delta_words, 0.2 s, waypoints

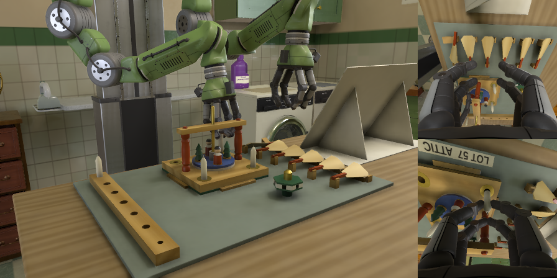R 41 216 884, 15 98 -14, 71 -1 71, 7, tips 19 -11 146, 18 12 146, -18 5 144, -18 -6 144. L 218 136 892, -6 100 -4, 54 0 -84, 38, tips 18 27 147, 18 -27 147, -18 -27 147, -18 27 147. Base. Camera 309, 0 25 97, 100 1 0

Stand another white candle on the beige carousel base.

R left 1 down 7 tipaway 0 close 7t500517492i500475487m500481490r500519490 L right 0 open 1t500500500i500500500m500500500r500500500 B500500500
